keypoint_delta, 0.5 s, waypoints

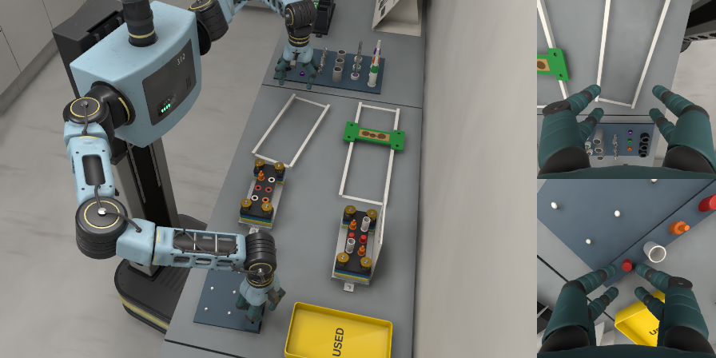R -12 1067 544, 0 100 0, 75 -1 66, 23, tips 18 -20 131, 19 20 131, -19 19 131, -19 -19 131. L 90 944 1227, 0 100 0, -97 0 22, 67, tips 19 41 131, 19 -41 131, -19 -41 131, -19 41 131. Base. Camera 1115, 0 75 66, 100 -1 0

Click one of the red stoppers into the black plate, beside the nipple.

R500513500505500504496500495t500504500i500495500m500496500r500504500 L500500500496501502505500500t500500500i500499500r500502500 B500500500
